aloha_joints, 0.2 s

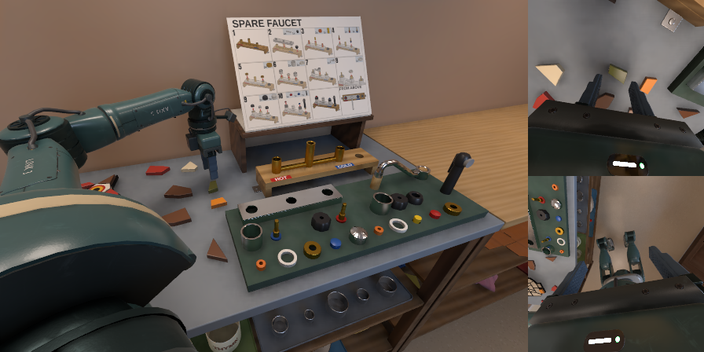R joints 145 20 -104 90 -39 97 -113, 349 -46 352, 0 0 -100, 0 -100 0, 110. L joints 69 86 -66 83 -92 92 161, 391 574 64, 1 -1 -100, -27 -96 0, 49. Torso joints 339. Base. Head 45 34. Camera 92 63 435, 58 58 -57, 71 -71 0
[1.199, 1.498, -1.146, 1.445, -1.598, 1.614, 2.810, 0.44, 2.535, 0.341, -1.816, 1.575, -0.674, 1.696, -1.966, 1.00, 0.339, 0.000, 0.000, 0.000, 0.785, 0.602]

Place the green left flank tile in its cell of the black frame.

[1.177, 1.504, -1.157, 1.455, -1.592, 1.581, 2.806, 0.44, 2.535, 0.340, -1.816, 1.575, -0.673, 1.696, -1.966, 1.00, 0.339, 0.000, 0.000, 0.000, 0.785, 0.601]
